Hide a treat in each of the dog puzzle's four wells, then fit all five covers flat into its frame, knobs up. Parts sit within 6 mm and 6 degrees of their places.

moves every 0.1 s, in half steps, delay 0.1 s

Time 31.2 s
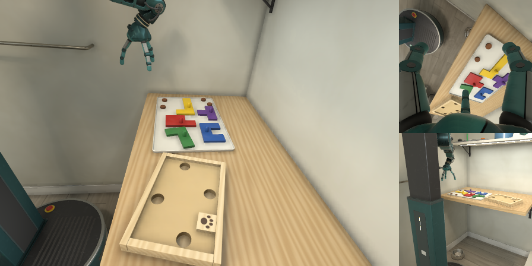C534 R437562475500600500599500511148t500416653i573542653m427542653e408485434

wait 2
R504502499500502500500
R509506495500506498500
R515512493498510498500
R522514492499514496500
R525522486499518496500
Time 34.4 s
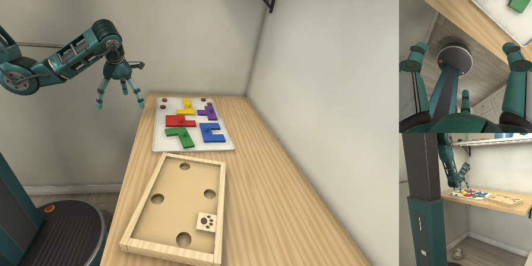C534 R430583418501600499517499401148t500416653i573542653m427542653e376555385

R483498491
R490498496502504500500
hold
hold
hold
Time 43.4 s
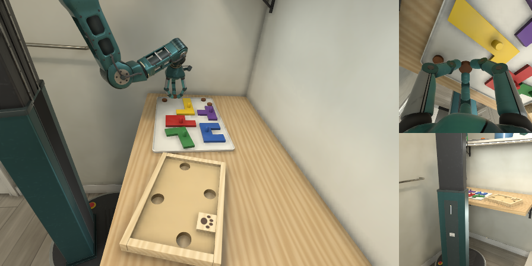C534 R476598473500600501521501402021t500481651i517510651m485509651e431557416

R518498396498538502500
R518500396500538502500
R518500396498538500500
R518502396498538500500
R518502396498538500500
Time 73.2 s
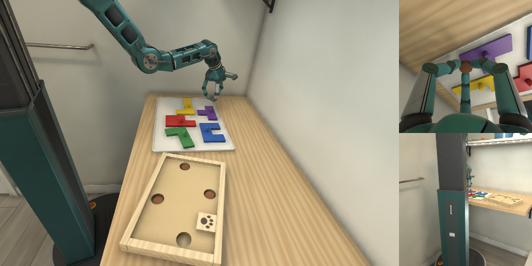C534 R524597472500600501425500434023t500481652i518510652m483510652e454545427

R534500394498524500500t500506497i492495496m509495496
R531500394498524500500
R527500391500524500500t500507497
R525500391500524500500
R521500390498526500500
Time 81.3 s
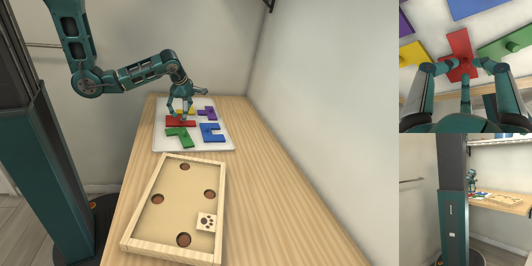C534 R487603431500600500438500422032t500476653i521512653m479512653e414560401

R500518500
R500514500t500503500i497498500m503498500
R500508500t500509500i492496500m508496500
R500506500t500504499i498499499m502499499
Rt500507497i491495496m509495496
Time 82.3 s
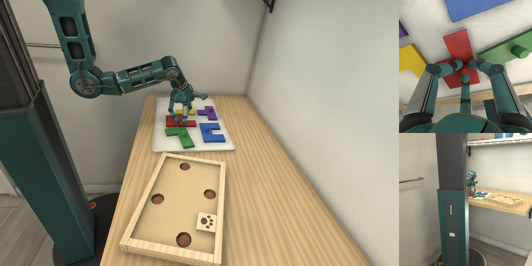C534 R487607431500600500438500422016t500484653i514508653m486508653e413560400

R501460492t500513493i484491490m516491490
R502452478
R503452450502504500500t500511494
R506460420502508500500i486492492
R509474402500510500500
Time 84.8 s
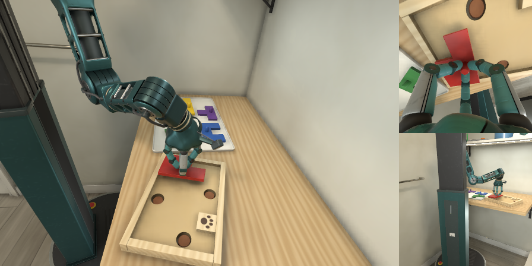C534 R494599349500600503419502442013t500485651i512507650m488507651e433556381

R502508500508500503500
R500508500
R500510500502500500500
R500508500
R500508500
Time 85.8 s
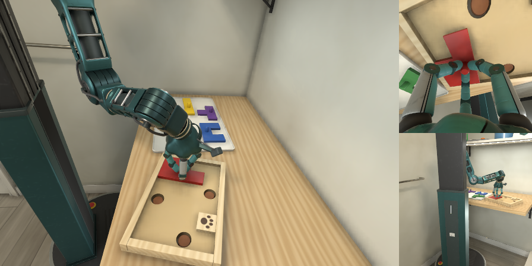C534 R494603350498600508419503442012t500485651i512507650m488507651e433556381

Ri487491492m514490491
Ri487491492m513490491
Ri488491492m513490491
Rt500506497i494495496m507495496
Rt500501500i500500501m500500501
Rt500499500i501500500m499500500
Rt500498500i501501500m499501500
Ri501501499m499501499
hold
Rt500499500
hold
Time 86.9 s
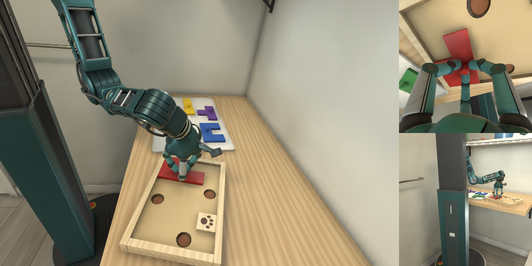C534 R493603350498600508419503442018t500482651i514508650m486508651e433556381

R500486502
R502462502i502501501m498501501
R502452525500492500500t500499500i502501501m497501501
R501462565498478500500i502501501
R499478599498468500500t500498501i503501501m498501501
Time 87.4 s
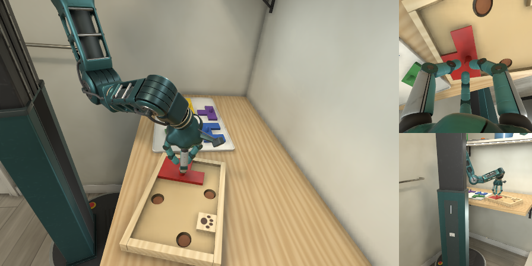C534 R494596353498600507421503439021t500481651i516509651m484509651e434556381

R499490613498466500500m498501501
R501498614500464500500t500498501i503502501m498501501
R501502612500464500500
R501500612500464500500t500498500i502501501m498501500
R499500611500464500500t500499500
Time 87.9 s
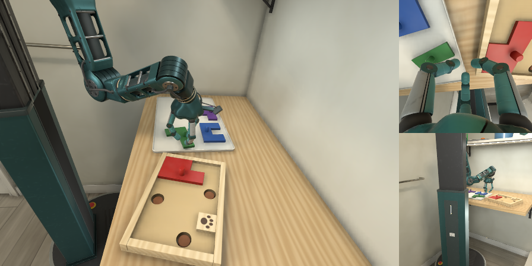C534 R494594382497600504445502417026t500478652i519511652m482511652e430558392

R501500612500464498500t500499500
R501500614500464498500
R501500614500466498500t500499500i501501500m499501500
R501500614500466498500
R501500614500464498500t500499500
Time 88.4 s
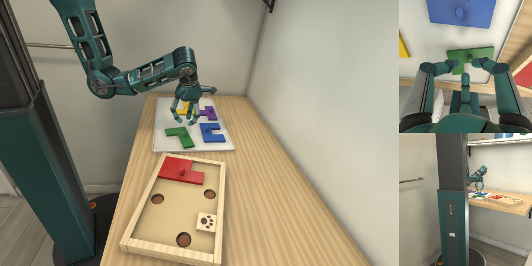C534 R493594412497600501474500403029t500477652i520511652m480511652e428559399

R503500614502464498500
R503500612502464498500
R503500612502464498500
R501500612500464498500
R503500614500464498500
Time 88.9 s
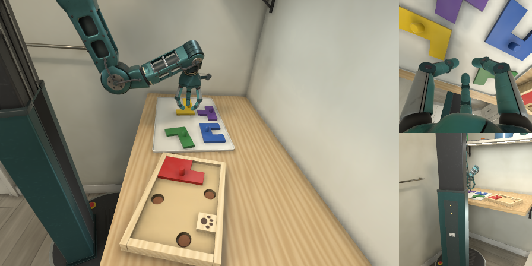C534 R493594442498600500507500400031t500476652i521512652m480512652e434558406

R503502612502466498500
R502510608502466498500
R501520585502472498500
R501532553502484498500
R500530522502494498500
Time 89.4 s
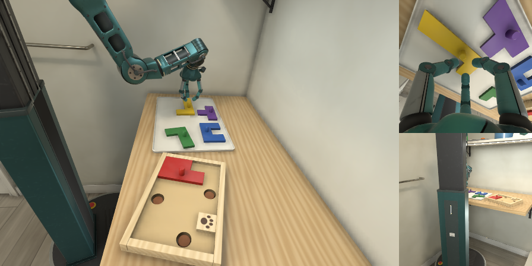C534 R493597468500600499535499406031t500476652i521512652m480512652e444553418

R499516506
hold
hold
hold
R504510501
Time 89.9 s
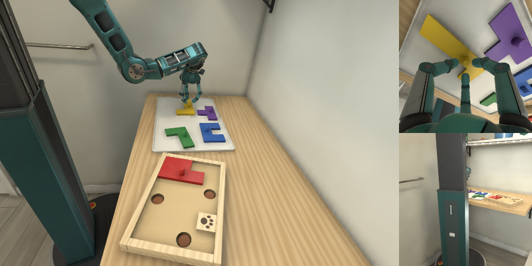C534 R493600470500600500537500407031t500476652i521512652m480512652e444552419

R504520499
R504524499
R500524500
R500520500
R500514500t500502500i498499500m502499500
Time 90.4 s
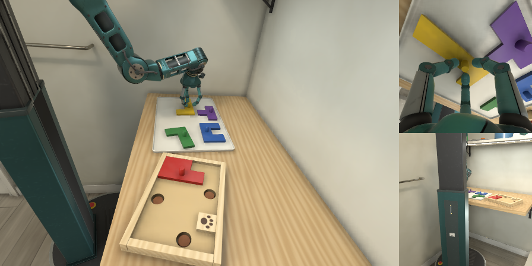C534 R494606470500600500537500407031t500476652i521512652m480512652e444552419

R500508500t500508500i493496500m507496500
R500504500t500507500i495497500m505497500
Rt500504499i494496498m506497498
Rt500501500i498499500m501499500
R500500500t500504500i496498500m503498500
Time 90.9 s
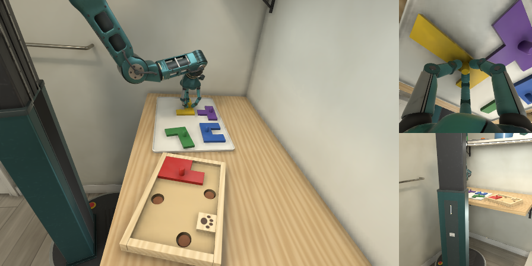C534 R494607470500600500537500407017t500483652i514508652m485508652e444552419

R500498500t500503501
R500488500t500499500i497498500m503498500
R500474500t500504498i494497497m505497497
R499456494502496498500t500510495i487493493m512493493
R497444483505494493500t500516492i482490488m518490489
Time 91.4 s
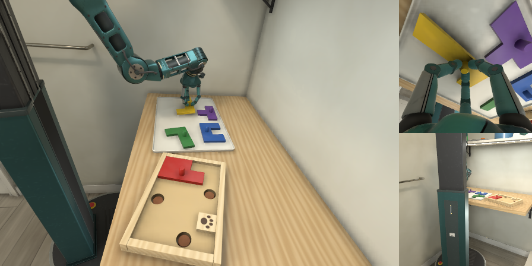C534 R494604470501600500537500407015t500483653i513507653m487508652e444552419

R494438462511488486500m517490489
R491438446514482478500
R490450437515480474500
R489466435513480472500
R491478436509480469500
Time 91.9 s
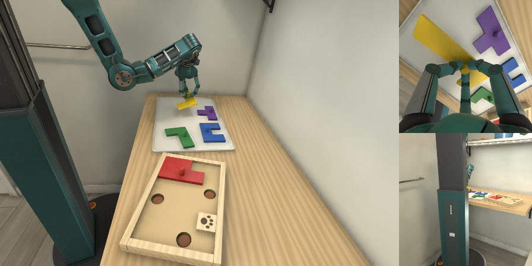C534 R493589458517598513550503413012t500485652i512507652m488507651e437556412

R490486437508480467500
R490490437504482466500
R490492437502482466500
R492492440498484465500
R492494442496486465500
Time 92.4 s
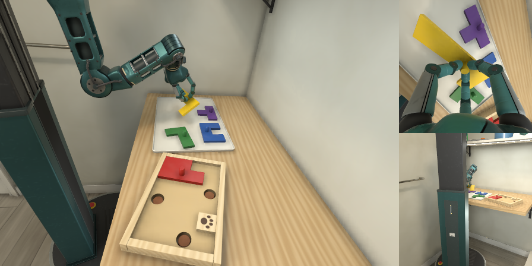C534 R491585442543587524563490423012t500485652i512507652m488507651e420560402

R492494442492488464500
R491494444490488466500
R491496446488490465500m515490490
R491498448486492465500m515490490
R493498456485494471500m515490490
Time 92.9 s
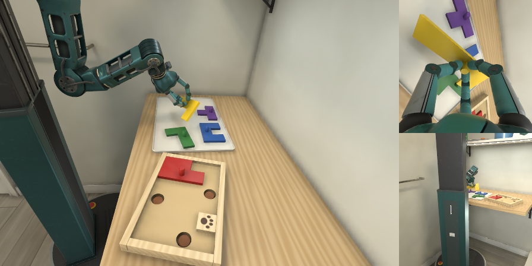C534 R490583427566571523563464432012t500485652i512507652m488507651e403560400

R496498467484494477500t500515492i484490489m515489490
R499498482474482483500i484490489m515489490
R499500494460468485500i484490489m515489490
R500500500444454484500i484490489m515489490
R500500500432442482500i484489490m515489490
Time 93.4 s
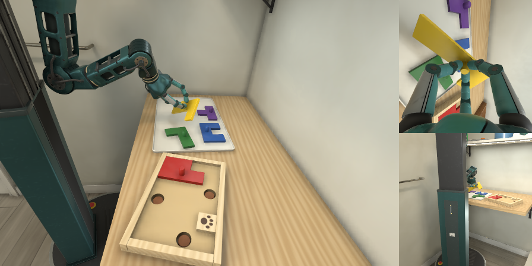C534 R489583420575563520565437457012t500485652i512507652m487507651e395559401

R500500500426438481500i484489490m515489490
R500498500426438481500i485489490m515489490
R500498500436448483500i484489489m515489490
R500500498449460487500i484489489m515489490
R499500484462478496500i484489489m515489490
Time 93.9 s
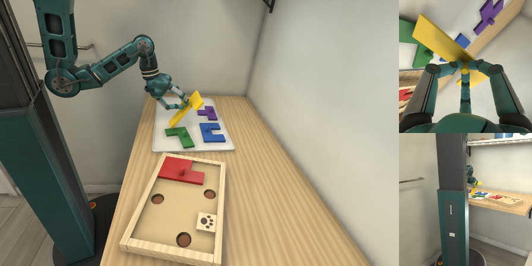C534 R489583421575563521555424535012t500485652i512507652m488507651e398559396

R496500467472492499500i485489490m515489490
R494500450471494501500i485489490m515489490
R492502440467492500500i485489490m515489490
R493502436465490504500i485489490m515489490
R495504436464490506500i485489490m515489490
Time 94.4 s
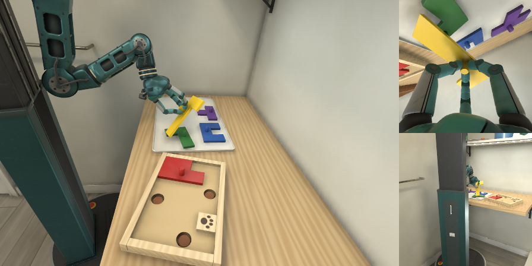C534 R488583409573568510549438562012t500485652i512507652m488507651e397559395

R495504436463490512500i485489490m515489490
R494506438465490516500i485489490m515488490
R496504438468490519500i485489490m515488490
R496504438472492524500i485489490m515488490
R495502436473492528500i485489490m515488490
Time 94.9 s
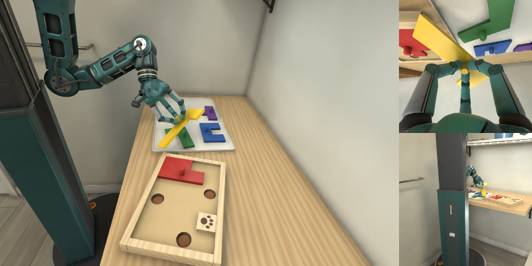C534 R486585392563578495548467581012t500485652i512507652m488507651e398559397

R495504436476492530500i485489490m514488490
R495504434480490531500i485489490m514488490
R496504430482488531500i485489490m514488490
R496504426485484530500i485489490m514488490
R495506422487480530500i485489490m514488490
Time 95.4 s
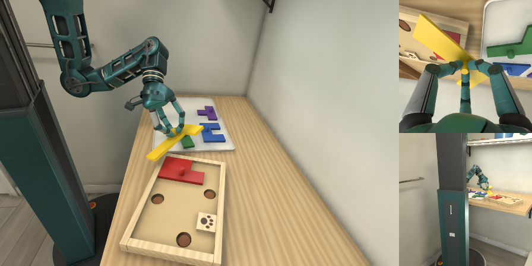C534 R484586374540590484544496590012t500485652i512507652m487507651e407560400

R494506420491478529500i485489490m514488490
R492506417493476529500i485489490m514488490
R494506416497472528500i485488490m514488490
R495506414500472526500i485488490m514488490
R493508412504472523500i485488490m514488490
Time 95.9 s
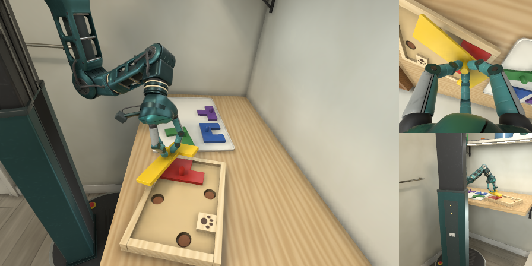C534 R482588352519597486522509597012t500485652i512507652m487507651e417560399

R493512412508470522500i485488490m514488490
R493520413511470520500i485488490m514487490
R493530422511474518500i485488490m514487490
R497540449506482511500i485488490m514487490
R499542480i485488490m514487490
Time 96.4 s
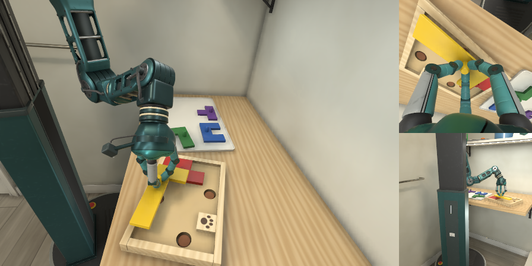C534 R479594330502600498496502600012t500485652i512507652m487507651e428558389

R500528500i485488490m514487490
R501510504500500498500i485488490m514487490
Ri485488490m514487490
Ri486488490m514487490
R500500500498500500500i486488490m514487490
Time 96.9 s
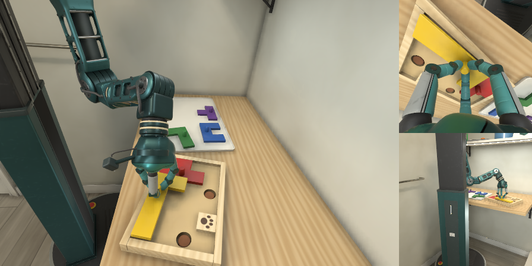C534 R479599329501600498494502600012t500485652i512507652m487507651e428558388

R500502502495502495500i486488490m514487490
R499504504493502491500i486488490m514487490
R497506504495502491500i486488490m514487490
R498506500i486488490m514487490
R500508498i486488490m514487490
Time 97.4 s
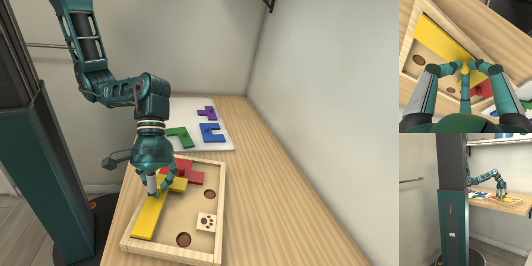C534 R479600329506600495495506600012t500485652i512507652m487507651e425559390

R502508498i486488490m514487490
R500508502i486488490m514487490
R497508504i486488490m514487490
R495506503i486488490m514487490
R497504504i486488490m514487490
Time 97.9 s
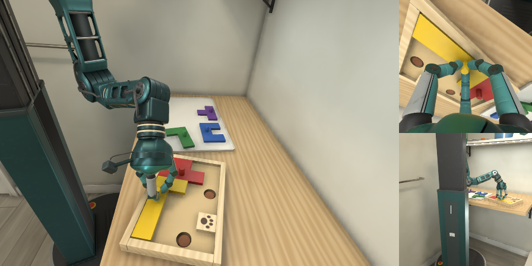C534 R479602330506600495495506600012t500485652i512507652m487507651e425559391

Ri486488490m514487490
R500502500i486488490m514487490
Ri486488490m514487490
Ri486488490m514487490
Rt500512494i489491493m511490493
Rt500504498i496497498m504496498
Rt500499500i501500500m499500500
Rt500499500i501501500
Rt500498500i501501500m499501500
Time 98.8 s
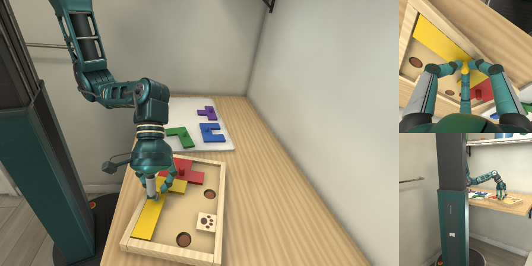C534 R479602330506600495495506600015t500484652i513507652m486508652e424559391

Rt500498500i502501500m498501500
Rt500496500i503502500m497502500
Rt500498500
Rt500498500i503502500
Rt500499500i503502500
R500496500m499501500
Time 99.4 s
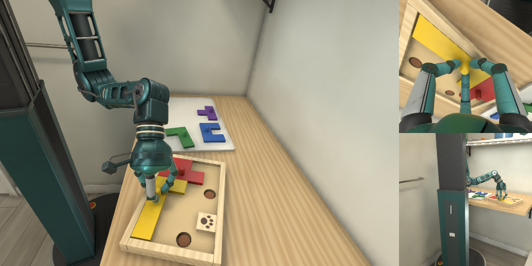C534 R479603330506600495495506600023t500480652i517510652m483510652e424559391

R500478502500498500500t500499500
R502460511500496500500
R509462540502486502500
R514474573502474502500t500499500m499501500
R516488596502466502500
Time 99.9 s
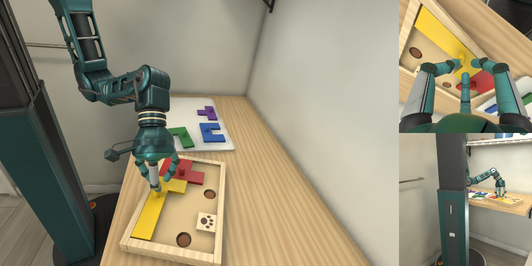C534 R480596335506600495488505599026t500479652i519511652m482511652e424559392

R517496602502464502500t500499500i501501500
R519498603502464502500
R519500601504464503500t500498500i502501500m499501500
R519502601504462503500
R519502603504462503500
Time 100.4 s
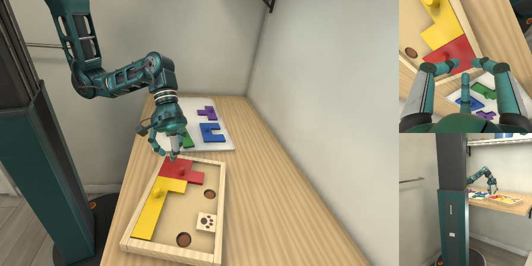C534 R485595362504600498457504590029t500477652i520512652m480511652e416560399

R517500602502464502500
R519500603502464502500
R519500603501464504500
R519502601503464505500
R520506597504466503500
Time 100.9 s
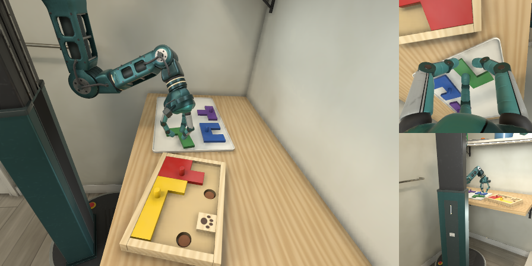C534 R489595389502600499429502571031t500476652i521512652m480512652e413560400

R517514590502468502500
R511524563502478502500
R506530534502488500500
R502522511
hold
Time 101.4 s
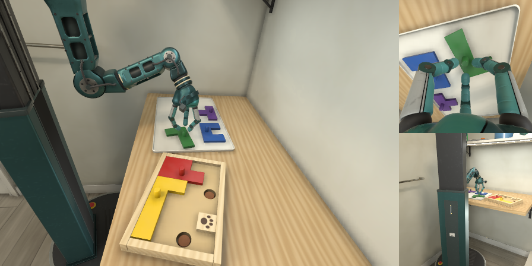C534 R492600406500600500416500555031t500476652i521512652m480512652e416560401

hold
hold
R504510501
R506520501
R504524501
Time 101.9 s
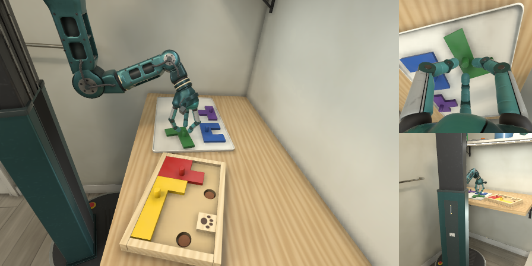C534 R492602406500600500416500555031t500476652i521512652m480512652e415560401

R500524500
R500520500
R500514500t500502500i498499500m501499500
R500508500t500508500i494496500m506496500
Rt500511500i490495500m509495500
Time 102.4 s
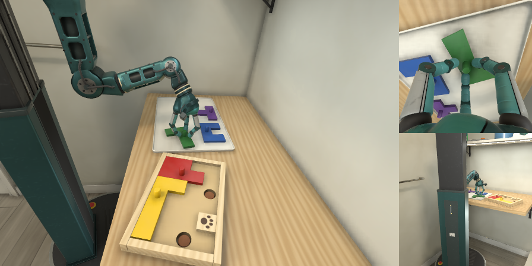C534 R493607406500600500416500555030t500477652i520512652m480511652e414560401

R500502500t500502499i497499499m503499499
Rt500506497i491495496m509495496
Rt500511494i485491491m515492491
R500498500t500514494i482490490m518490490
R500486500
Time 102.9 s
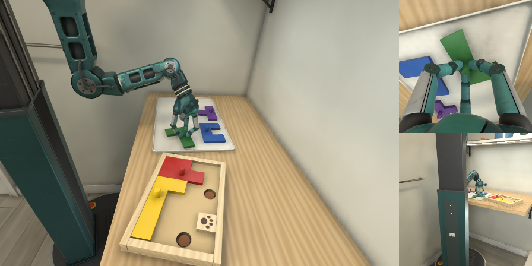C534 R493607406500600500416500555013t500485651i513507651m487507651e414560401

R500472500
R505456495501502494500
R509444485500502486500
R515444470500504476500
R521452459500506467500
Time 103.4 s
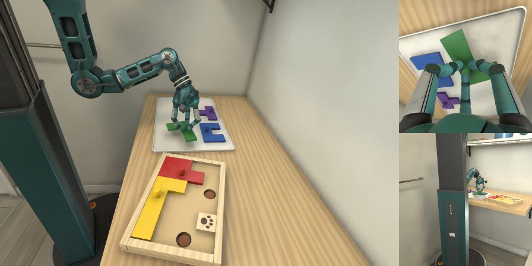C534 R494597404507600500417506556012t500486651i513507651m487507651e414560401

R524464453498508463500
R526474454497508461500
R524482453495506461500
R525486451493508460500
R523490449491508460500
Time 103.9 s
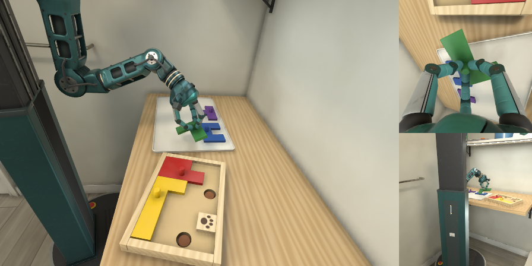C534 R502589391540592497428534560012t500486651i513507651m487507651e404560400

R521492449488508461500
R517494448488508463500
R515494450488510463500
R511496457489508468500
R509498469494508475500
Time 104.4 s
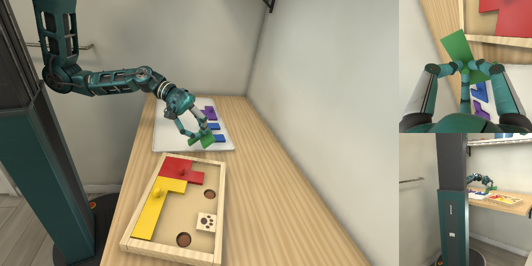C534 R508587378567572484449561561012t500485651i513507651m488507651e394558401

R505498483513520482500
R503498494535536486500
R502498500556554483500
R502498500570566482500
R500500500576570481500
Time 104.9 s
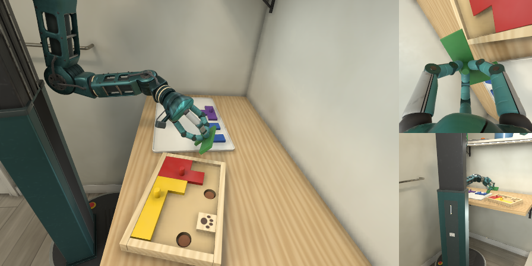C534 R509586374573565481482546587012t500485651i513507651m488507651e396559401

R500500502578570481500
R500500502578570481500
R500500500579570479500
R500500500579570479500
R500500500578570481500
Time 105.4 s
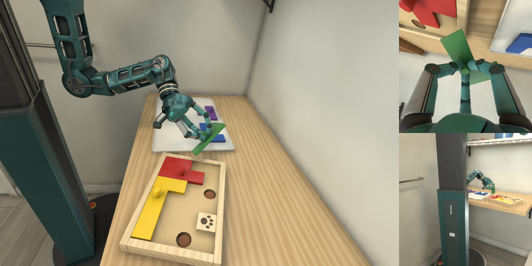C534 R509586374574565480544476586012t500485651i513507651m488507651e409560400

R502500500578568481500
R502500500579568479500
R500498500579568479500
R498498500578570481500
R500498500578570481500
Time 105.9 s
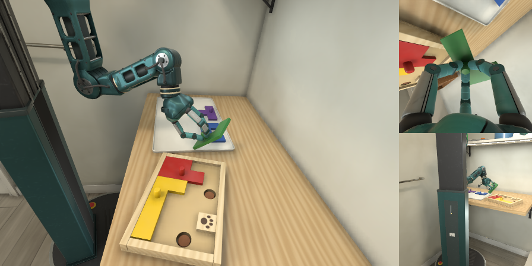C534 R509586374573565480568427510012t500485651i513507651m488507651e418560400

R500500500579570479500
R500500500579568479500
R500500500579568479500
R500500500579570479500
R500500502577570479500
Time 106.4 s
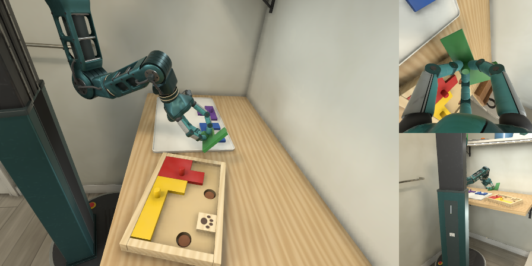C534 R509586374572566480532442425012t500485651i513507651m488507651e417560399

R498500502577570477500
R498500502577568477500
R498500500577568477500
R500500500575568478500
R500500500566558481500
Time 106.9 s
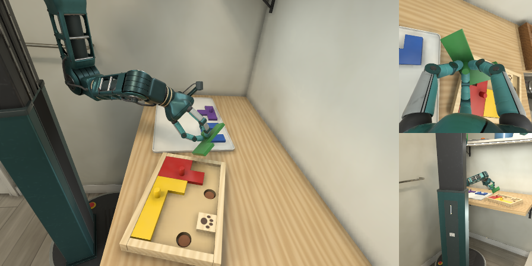C534 R509586374573566481468508406012t500485651i513507651m488507651e408560404

R500500498549546486500
R505496481527530499500
R511494459508516512500t500511495i487492493m513493493
R515490436502512523500t500509496i488494494m511494494
R513490423503512531500
